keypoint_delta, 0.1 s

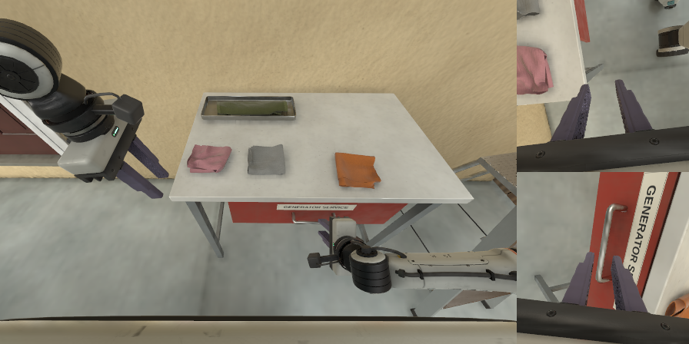R 203 596 246, 0 77 63, -1 -63 77, 27. L -213 346 240, 14 99 9, 1 9 -100, 38. Base. Head 0 52. Camera 1328, 0 79 62, 100 0 0

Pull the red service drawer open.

R496504500500498502501497502 L500500500 B500500500 E500501
